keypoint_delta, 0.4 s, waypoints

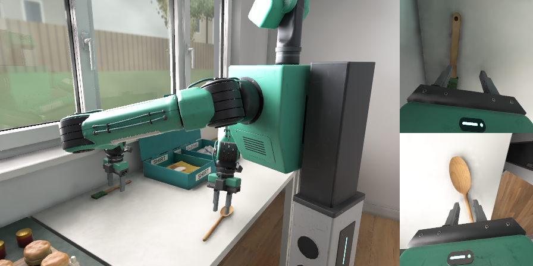R 76 500 875, -11 97 -21, 88 0 -48, 33. L -366 509 1092, -5 100 4, 82 7 -58, 68. Base. Camera 543, 0 24 97, 100 0 0

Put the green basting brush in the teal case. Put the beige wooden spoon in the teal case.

R499528498499500498499500499 L485517510 B500500500
